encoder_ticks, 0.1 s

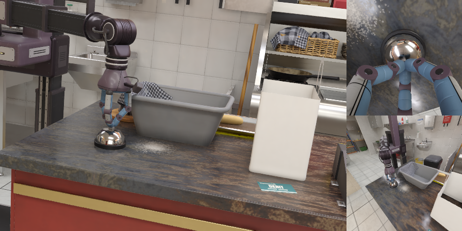R joints -59 187 178 0 -90 119, 465 689 988, 0 0 -100, 50 -87 0, 0, tips 0 -7 146, 8 4 146, -5 5 146. Torso joints 754. Camera 1630 1087 1335, -95 -19 -25, -22 97 11
1378,187,178,2048,1020,3400,0,0,-7,146,8,4,146,-5,5,146,754

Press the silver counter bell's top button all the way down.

1378,187,178,2047,1021,3400,0,0,-1,143,0,0,142,3,0,142,767
